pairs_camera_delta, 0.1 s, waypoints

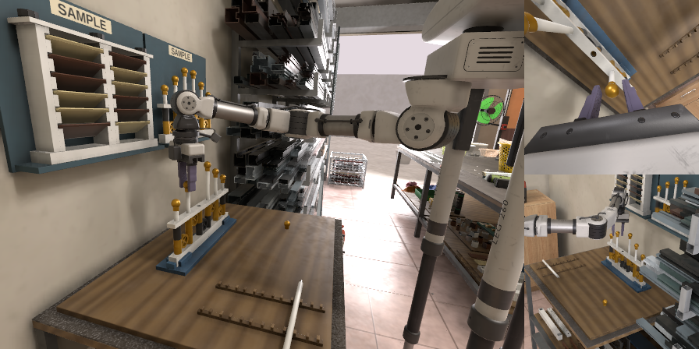R -211 30 743, -4 97 23, 70 20 -69, 37. Base. Camera 447, 4 -97 -24

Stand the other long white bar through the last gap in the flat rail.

position x=+2 y=-24 z=-6 rotation rx=+0.2 ry=+0.0 rz=-0.1 | base forward=+0 left=+0 turn_left=+0.0
